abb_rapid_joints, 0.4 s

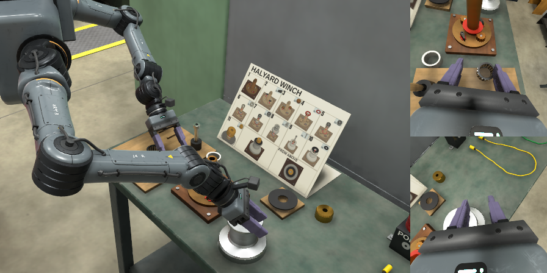R joints 102 90 -124 108 -28 -29 -68, 512 -556 158, 67 -23 -71, -33 -94 0, 43. L joints 63 28 -101 112 -18 -27 -109, 384 -117 91, 24 -73 -64, -95 -31 -1, 68. Torso joints 487. Base. Camera 121 -1312 1050, 24 77 -60, 96 -27 3
T_ROB_R: MoveAbsJ [102.0,90.5,-123.8,108.1,-28.1,-29.4,-67.7], vmax, fine, tool0;
T_ROB_R: g_MoveTo 43.4;
T_ROB_L: MoveAbsJ [63.1,27.8,-101.0,111.8,-18.4,-26.9,-109.3], vmax, fine, tool0;
T_ROB_L: g_MoveTo 68.0;
Set_torso [487.2];
Set_base [0.0,0.0,0.0];

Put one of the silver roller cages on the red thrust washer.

T_ROB_L: MoveAbsJ [62.6,42.1,-104.2,122.7,-16.6,-21.7,-117.6], vmax, fine, tool0;
Set_base [-0.1,0.0,0.0];
